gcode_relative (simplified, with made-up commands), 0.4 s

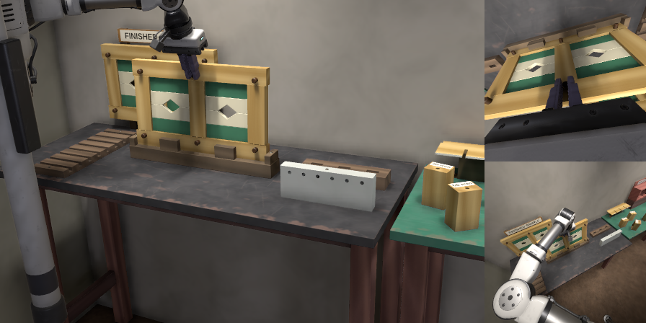R 807 -59 260, 33 0 -94, 0 100 0, 11. Base. Camera -528 -890 630, 82 43 -37, 45 -89 -4

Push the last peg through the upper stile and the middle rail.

G91 G1 X-20.3 Y-1.9 Z0.2 A0.0 B0.0 C0.0 S0.3
M100 (base) 0.8 0.0 0.0
